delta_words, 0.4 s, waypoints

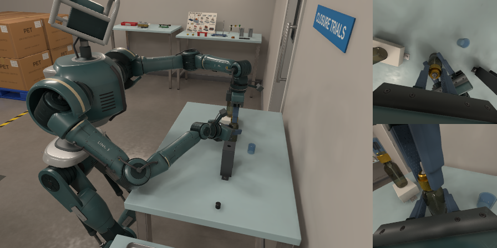R 217 552 989, 74 30 60, 63 1 -78, 39. L 210 494 983, -1 100 0, -16 0 -99, 29. Base. Camera 1456, 1 47 88, 100 -2 0

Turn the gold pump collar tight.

R tipaway 0 open 20 L tipaway 0 open 20 B500500500
